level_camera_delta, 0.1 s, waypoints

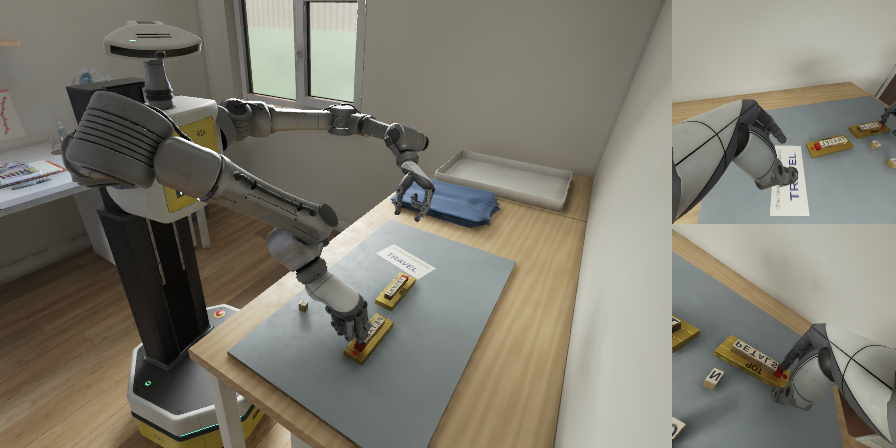R 42 572 543, 13 99 -3, 79 -12 -60, 17, tips 15 27 134, 16 74 136, 7 47 80, -11 43 71. L 210 470 890, -34 82 -45, -83 -5 55, 26, tips 14 -21 134, 16 -81 135, 7 -47 80, -11 -43 71. Base. Camera 622, 1 50 87, 100 -2 0

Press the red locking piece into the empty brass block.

R499504502500500500501t500500500i499500500m500500499r500500499 L500500500500500500501t500500500i500500501m500500500r500500499 B500499500
